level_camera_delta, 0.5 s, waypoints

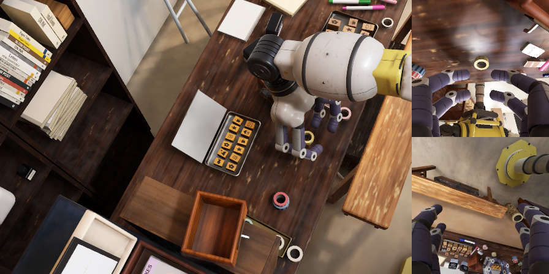R 716 1078 582, -17 98 2, -9 0 -100, 202, tips 29 -117 235, 29 116 235, -29 116 235, -29 -116 235. L 174 1230 495, 41 87 -29, 58 0 81, 49, tips 29 37 212, 29 -38 212, -29 -37 211, -29 37 212. Camera 1279, -11 92 39, 99 12 0

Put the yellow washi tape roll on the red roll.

R500500500i500500500m500500500r500500500 L501536502500500500499t500500500i500500500m500501500r500499500
